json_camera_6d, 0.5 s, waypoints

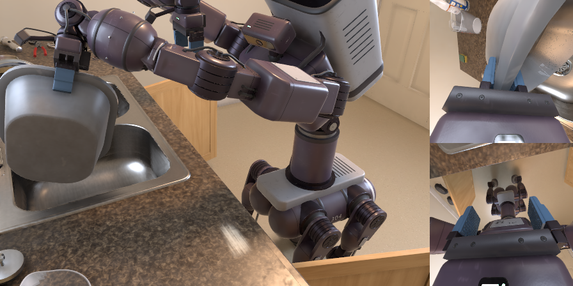R -74 -266 1154, 0 85 53, -44 -48 76, 94. L -340 -121 920, -8 97 -21, -32 18 93, 23. Camera 671, 0 -85 -53
{"right": {"position": [-0.074, -0.266, 1.154], "rotation": [-0.896, 0.236, -0.377, -0.445, -0.477, 0.758], "gripper": 0.094}, "left": {"position": [-0.340, -0.121, 0.920], "rotation": [-0.945, -0.138, -0.298, -0.319, 0.178, 0.931], "gripper": 0.023}}

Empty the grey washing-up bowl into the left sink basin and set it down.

{"right": {"position": [-0.073, -0.266, 1.154], "rotation": [-0.896, 0.235, -0.378, -0.445, -0.477, 0.758], "gripper": 0.094}, "left": {"position": [-0.304, -0.069, 0.851], "rotation": [-0.893, 0.004, -0.449, -0.445, -0.140, 0.884], "gripper": 0.000}}
